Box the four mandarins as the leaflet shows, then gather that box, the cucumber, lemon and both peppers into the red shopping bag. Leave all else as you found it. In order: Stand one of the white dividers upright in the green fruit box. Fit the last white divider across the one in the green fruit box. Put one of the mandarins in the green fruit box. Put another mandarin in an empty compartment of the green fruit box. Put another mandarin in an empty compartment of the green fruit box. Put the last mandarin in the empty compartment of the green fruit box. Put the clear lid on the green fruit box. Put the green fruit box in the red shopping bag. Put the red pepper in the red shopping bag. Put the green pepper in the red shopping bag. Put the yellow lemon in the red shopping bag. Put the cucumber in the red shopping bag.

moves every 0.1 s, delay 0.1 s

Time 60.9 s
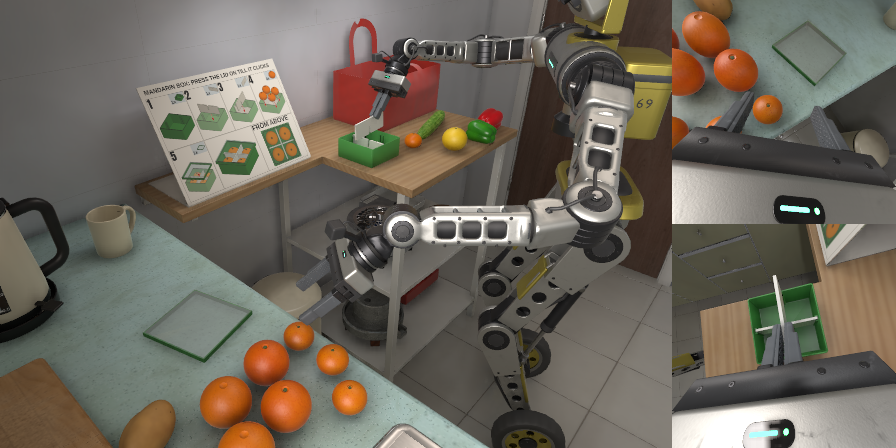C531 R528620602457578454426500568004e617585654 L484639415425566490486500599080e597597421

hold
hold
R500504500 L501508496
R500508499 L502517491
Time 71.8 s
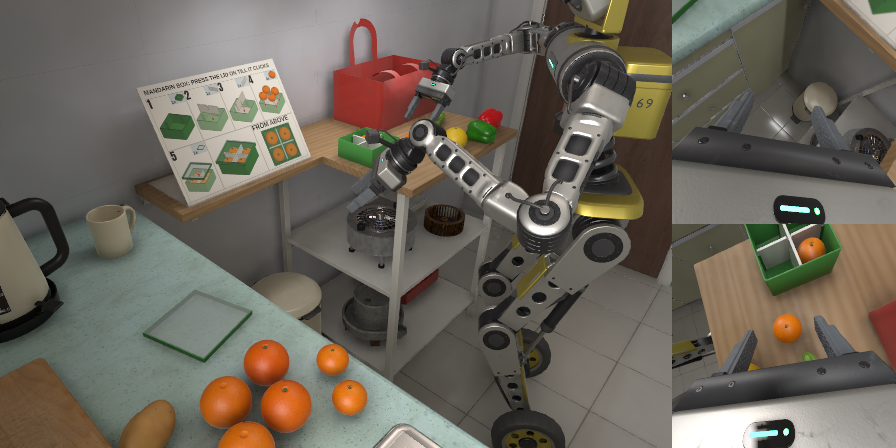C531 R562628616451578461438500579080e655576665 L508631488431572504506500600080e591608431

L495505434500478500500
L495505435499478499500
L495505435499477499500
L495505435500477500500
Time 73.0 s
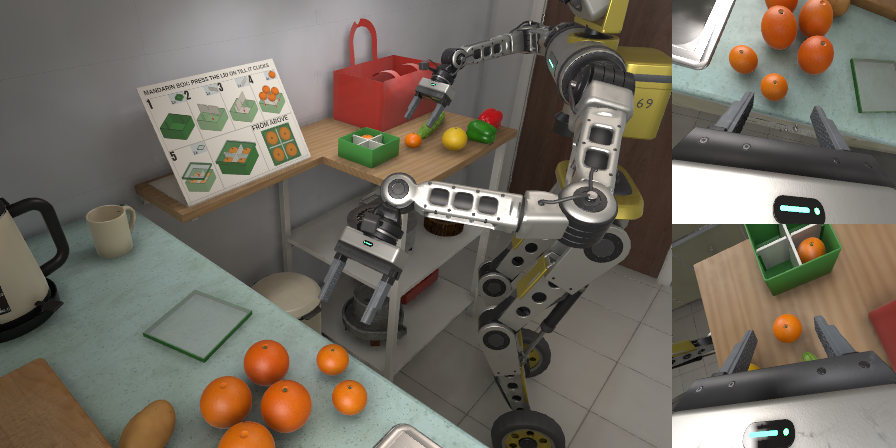C531 R562628616451578461438500579080e655576665 L502638402461572443418500557080e595596421

L498503450499482500500e481492506
L498502463500486500500e483493507
L499501476500491500500e488494505
L499501489e494497502
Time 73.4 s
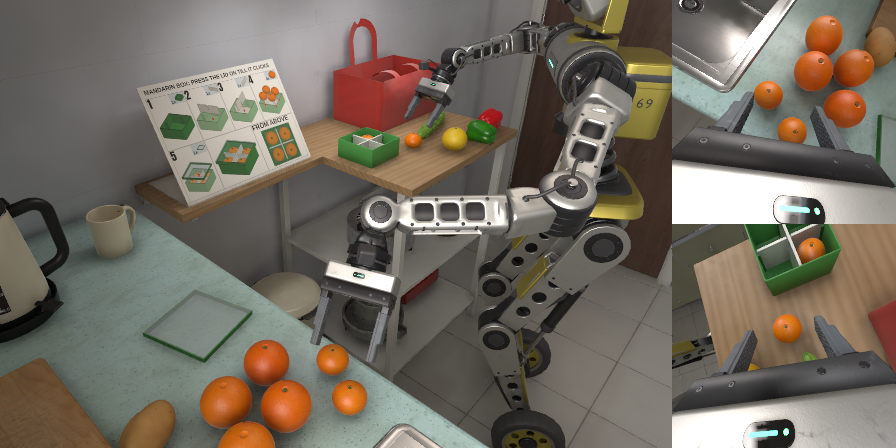C531 R562628616450578461438500579080e655576665 L502639385474572436407500538080e588593424

L499500497
hold
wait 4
L499500500
hold
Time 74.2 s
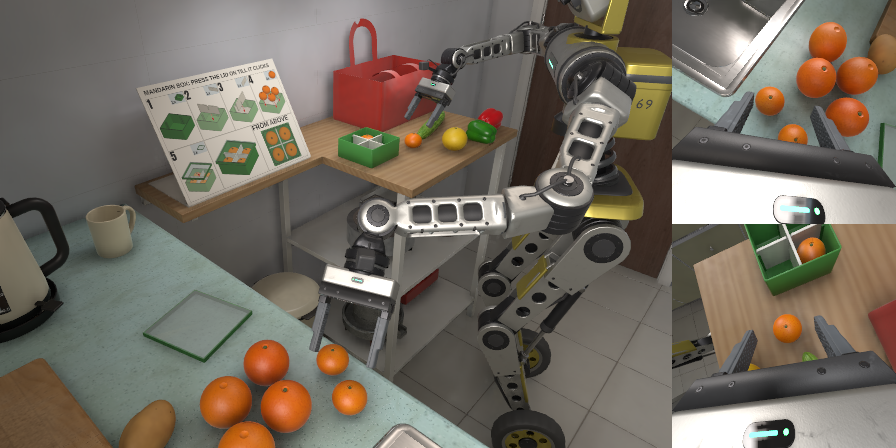C531 R562628616451578461438500579080e655576665 L502639384474572436407500538080e587593424

hold
hold
R498510498 L504509495
R496520497 L508518489
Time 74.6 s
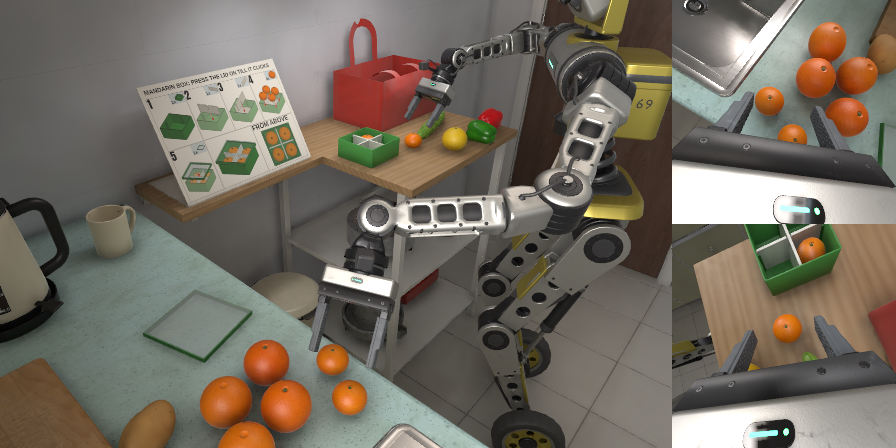C531 R562630615450578461438500579080e654577665 L502640383474572436407500538080e588593424

R494524495 L508522486
R493523494 L505523486
R494520495e490508498 L501521489e495502504
R495515496 L498515492
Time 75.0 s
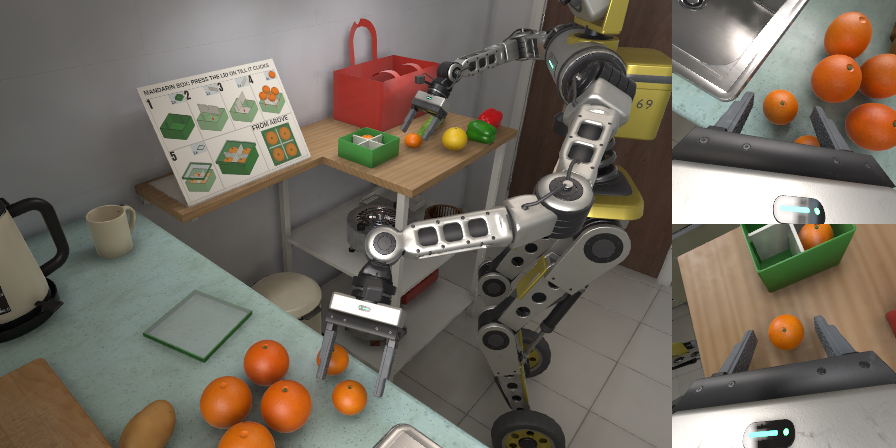C531 R559640613451578461438500579080e650582664 L504650378474572436407501538080e588595425

R497508499 L499507495
R500503499
hold
R500500500500500500466 L500500500500500500466
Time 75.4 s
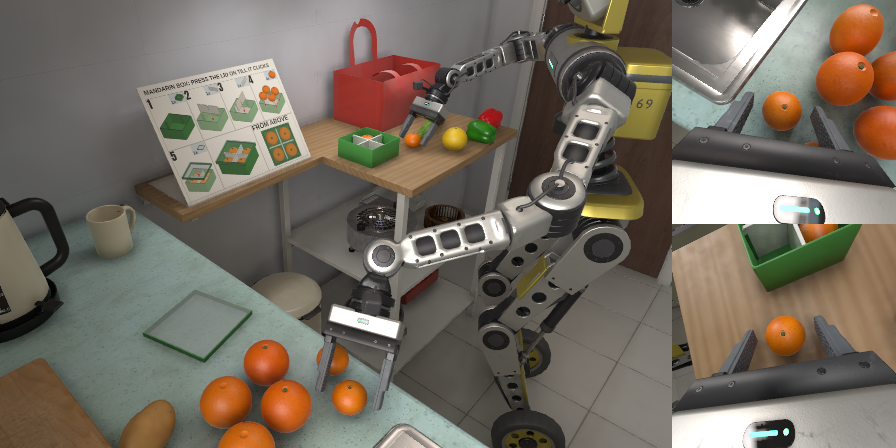C531 R558642613451578461438500579080e649583664 L504652376474572436407500538080e587595425

hold
hold
hold
hold
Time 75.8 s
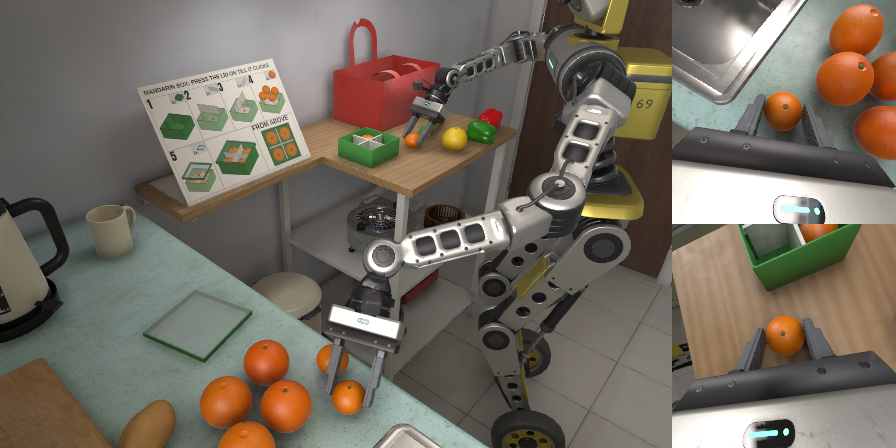C531 R558642613451578461438500579051e649583664 L504652376474572436407500538050e587595425

hold
R500492500500500500495 L500487501500500500495
R500484500 L500474504500501501500
R500478500 L501467518500507501500
R500476500 L503468536500513500500
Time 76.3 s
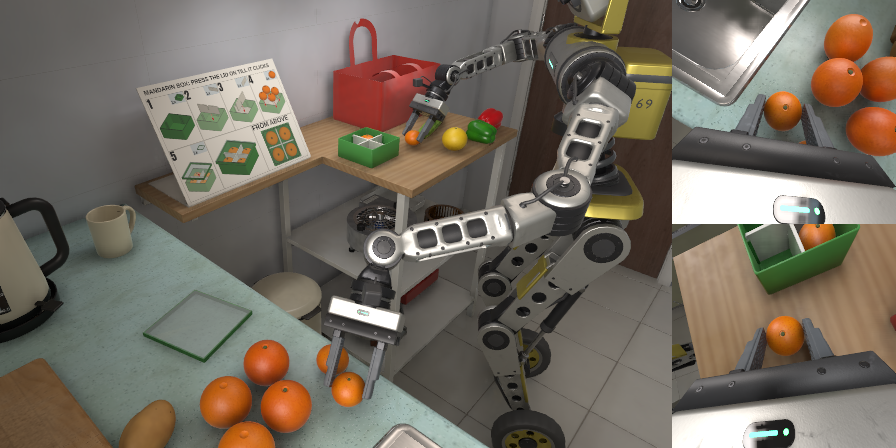C531 R558638613451578461438500579050e650581664 L504645378472572436408500539050e591590421

R500479500 L504475552500519499500
R500485500 L505485562500522499500
R500492500 L506490566501524500500
L506491567501524500500
